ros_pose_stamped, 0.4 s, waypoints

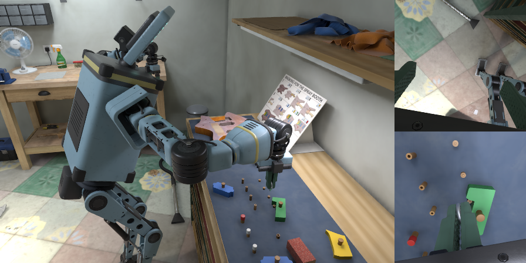R 372 -598 100, 0 -2 -100, 92 -40 1, 4. L 374 415 191, 1 0 -100, -2 -100 0, 110. Base. Camera -233 -1136 711, 45 77 -46, 86 -51 -2
right_pose: {position: {x: 0.3718, y: -0.5978, z: 0.0995}, orientation: {x: 0.836, y: 0.548, z: -0.003, w: 0.007}}
right_gripper: {position: 0.0045}
left_pose: {position: {x: 0.3744, y: 0.4149, z: 0.1908}, orientation: {x: -1.000, y: 0.008, z: -0.005, w: 0.001}}
left_gripper: {position: 0.1100}
base: {forward: 0.0000, left: 0.0000, turn_left: 0.000}

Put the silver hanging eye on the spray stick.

right_pose: {position: {x: 0.4278, y: -0.5100, z: 0.1002}, orientation: {x: 0.840, y: 0.542, z: -0.002, w: 0.005}}
right_gripper: {position: 0.0000}
left_pose: {position: {x: 0.3744, y: 0.4149, z: 0.1908}, orientation: {x: -1.000, y: 0.008, z: -0.005, w: 0.000}}
base: {forward: 0.0000, left: 0.0001, turn_left: 0.000}
